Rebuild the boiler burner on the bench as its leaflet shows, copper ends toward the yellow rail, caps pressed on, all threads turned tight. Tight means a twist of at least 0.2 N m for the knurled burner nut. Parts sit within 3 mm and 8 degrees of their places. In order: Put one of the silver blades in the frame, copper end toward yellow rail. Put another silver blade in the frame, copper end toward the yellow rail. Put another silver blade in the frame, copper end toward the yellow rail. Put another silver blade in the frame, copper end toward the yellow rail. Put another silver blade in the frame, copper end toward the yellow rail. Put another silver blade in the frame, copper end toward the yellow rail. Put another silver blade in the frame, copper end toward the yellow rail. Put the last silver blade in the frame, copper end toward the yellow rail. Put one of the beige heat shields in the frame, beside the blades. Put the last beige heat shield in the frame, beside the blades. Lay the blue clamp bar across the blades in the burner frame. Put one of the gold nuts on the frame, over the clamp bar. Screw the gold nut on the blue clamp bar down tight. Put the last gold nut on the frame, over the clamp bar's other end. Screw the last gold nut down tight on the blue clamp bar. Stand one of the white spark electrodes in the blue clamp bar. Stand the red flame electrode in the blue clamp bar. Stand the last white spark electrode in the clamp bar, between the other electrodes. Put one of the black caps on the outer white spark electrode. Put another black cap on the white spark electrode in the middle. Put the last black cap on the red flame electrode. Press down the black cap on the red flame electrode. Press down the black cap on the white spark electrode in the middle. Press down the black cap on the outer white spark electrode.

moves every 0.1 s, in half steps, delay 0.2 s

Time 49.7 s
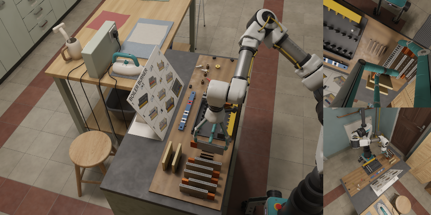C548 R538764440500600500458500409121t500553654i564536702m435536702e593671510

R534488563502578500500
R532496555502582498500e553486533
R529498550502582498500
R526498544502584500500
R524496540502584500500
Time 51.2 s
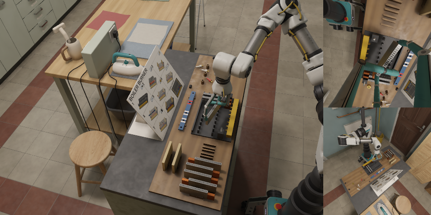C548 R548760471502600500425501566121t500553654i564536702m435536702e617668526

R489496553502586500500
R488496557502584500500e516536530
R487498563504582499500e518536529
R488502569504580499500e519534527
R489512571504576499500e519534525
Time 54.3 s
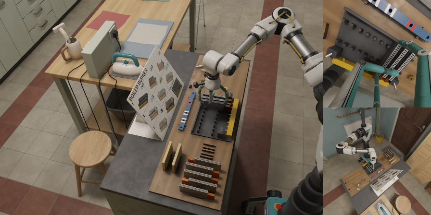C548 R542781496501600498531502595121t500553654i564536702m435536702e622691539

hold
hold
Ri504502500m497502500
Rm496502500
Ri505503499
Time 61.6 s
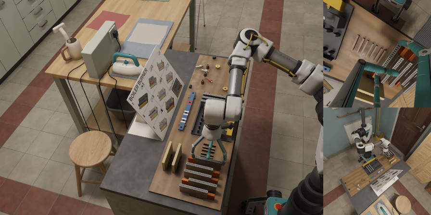C548 R533778428500600500468500405121t500553654i564536701m435536701e579690506

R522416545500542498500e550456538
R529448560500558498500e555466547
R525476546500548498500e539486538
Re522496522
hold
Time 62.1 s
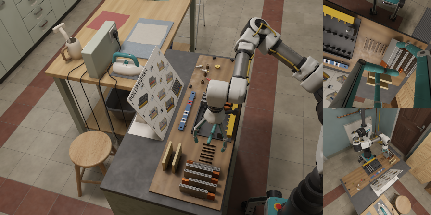C548 R537761436500600500446500416111t500553654i557535702m443534702e589681513

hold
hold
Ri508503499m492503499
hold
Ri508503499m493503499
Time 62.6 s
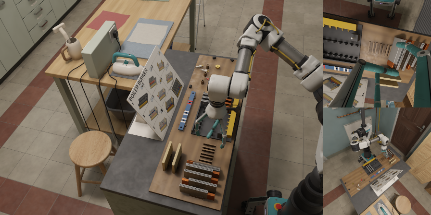C548 R538761438500600499440500420111t500553654i557535702m442535702e589681513

Ri506503499m495503499
Ri505503498m495503498
hold
Ri502501499
hold
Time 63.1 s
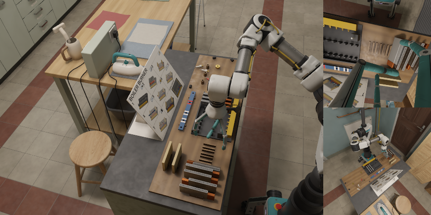C548 R538761438500600500440500420128t500553654i568540700m432540700e589681513

hold
R500506490500498500500
R497516482500494500500
R490532469500486500500
R485542460500478500500
R479552451500470500500
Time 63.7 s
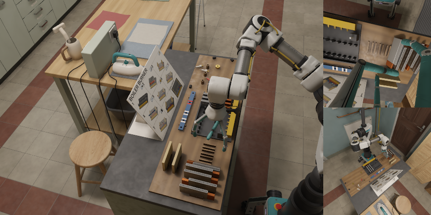C548 R537763436500600500443500418130t500553654i570540699m430540699e587683512

R476556447500464502500
R476554449500466502500
R481550453500470502500e465526466
R485538462500480502500
R491528471500486502500
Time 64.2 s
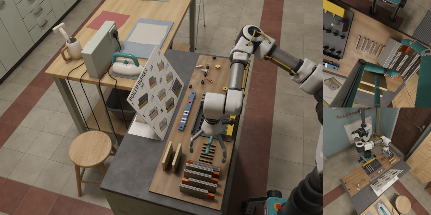C548 R532775426501600500463500407130t500553654i570540699m430540699e578689504

R496516480
hold
hold
R502498498500500500500
hold
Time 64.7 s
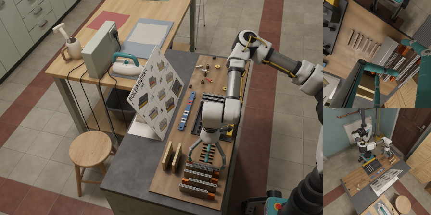C548 R530779422500600500469500405130t500553654i570540699m430540699e575691501

hold
R502500498
R502504498
R502510500
R502512500
R502512500
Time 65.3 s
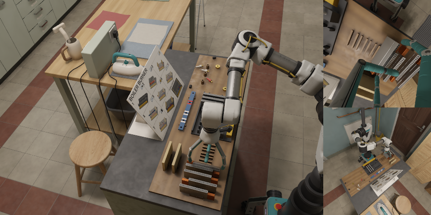C548 R530780422500600500469500405130t500553654i570540699m430540699e575691501

R504512497
R504512497
R502510498
R502510498
R502508498
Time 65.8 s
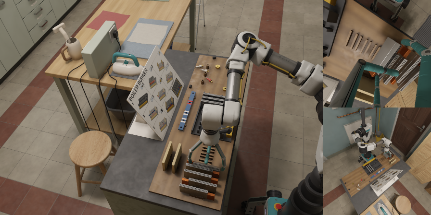C548 R531783422500600500469500405130t500553654i570540699m430540699e575693501

R502508498
hold
hold
hold
Ri495497501m506497501
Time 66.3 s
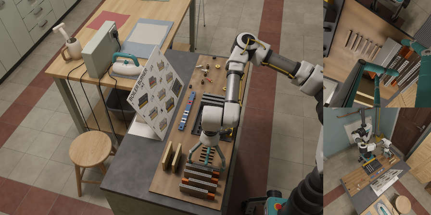C548 R530785422500600500469500405130t500553654i570540699m430540699e575694501

Ri493496502m507496502
Ri493496501m507496501
Ri493496501m507496501
Ri493496501m507496501
hold
Ri494498501m506498501
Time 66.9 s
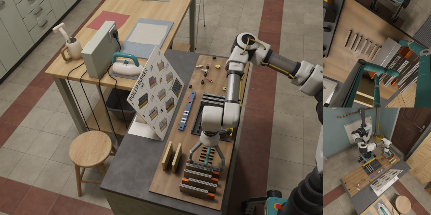C548 R530785422500600500469500405121t500553654i565537700m436536700e575694501

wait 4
R502498500
hold
hold
R503496504
R505494507
R506492509
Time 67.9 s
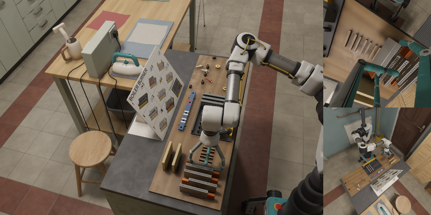C548 R530784423500600500469500405121t500553654i565537701m436536701e575694501

R506492511
R506494511
R506494511
R506494511
R506492511
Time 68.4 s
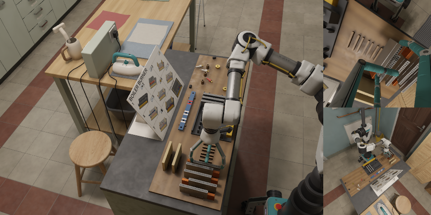C548 R531783425500600500469500405122t500553654i565537701m436538700e577694504

R503482508
R503468504
R502448500m506499501e508476499
R502438498i494499501e509468496
R501450496m505500501
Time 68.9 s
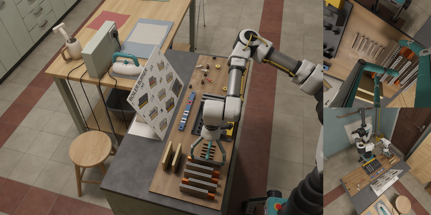C548 R532780427500600500469500405121t500553654i565536701m436536701e578691505

hold
hold
hold
hold
hold
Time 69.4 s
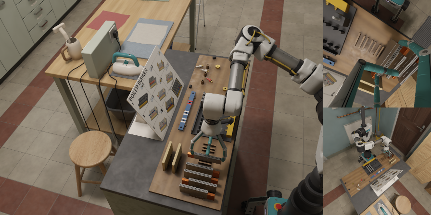C548 R532773427500600500469500405121t500553654i565536701m435537701e579688504

R502482498
R502466500500502500500
R508444511500510500500
R515436524502524500500
R524444544502542500500
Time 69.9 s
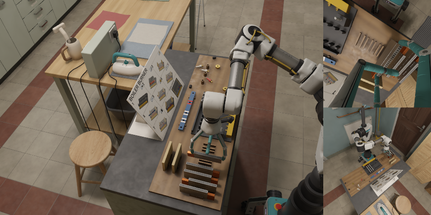C548 R532768427500600500467500405121t500553654i565536701m435537701e580686505

R531460559504558499500e548470542
R535478567504570499500e553474547
R534488565504578499500e551480544
R533496557504582499500e546486538
R530496551506582499500e540486531
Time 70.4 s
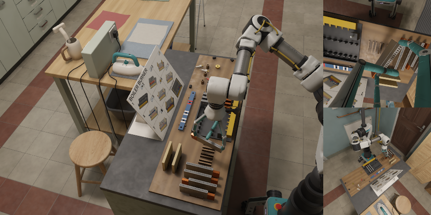C548 R538761440501600502432502427121t500553654i565536701m435537701e590680513

R527496546506584499500e535486524
R524496542506584501500e535486522
R519498539507586503500e532486519
R517498538507586503500e530488517
R513498536507586503500e527486513
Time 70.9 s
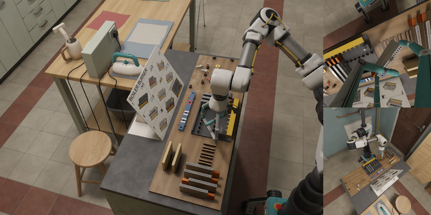C548 R543760451503600504402503481121t500553654i565536701m435537701e598676518

R510498535507586503500e524486510
R505498536509586502500e522486508
R503500536509586504500e520488507
R497498539509586506500e520488507
R497500541509586506500e520490509
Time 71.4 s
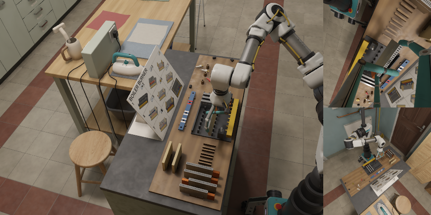C548 R545761459505600507410501544121t500553654i565536701m435537701e603673520

R494498546509586506500e520490509
R493500548509586506500e520492509
R490500555509586506500e520494511
R488500559510584508500e520496511
R490500567510582508500e523498514
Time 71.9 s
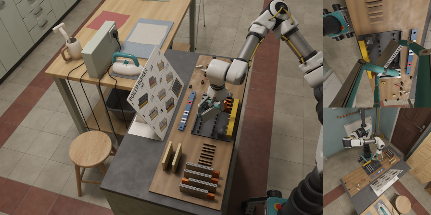C548 R544761470506599510455494589121t500553654i565536701m435537701e607670521

R491502571510580508500e523502516
R491514575510576508500e519508517
R493530572509568506500e513514518
R493550552509554506500e501520514
R494562532507540505500e489536516
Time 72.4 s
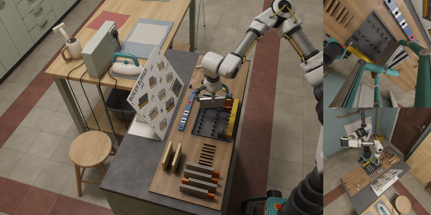C548 R541764486507599512512487598121t500553654i565536701m435537701e612671525

R496560511505522503500e485548519
R498550502502510502500
R502528498
hold
hold
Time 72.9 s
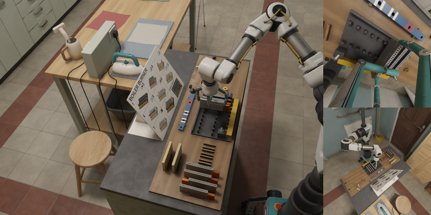C548 R540776490508599514530484594121t500553654i565536701m435537701e609678527

R502498498
hold
hold
R501502492515500495500
R500508488527500491500
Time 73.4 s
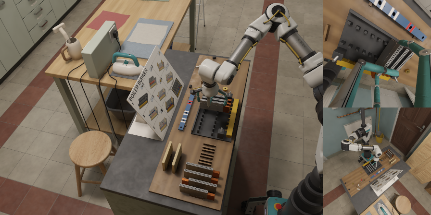C548 R540776490507599514530484594121t500553654i565536701m435537701e609678527

R499508486527500491500
hold
hold
hold
hold
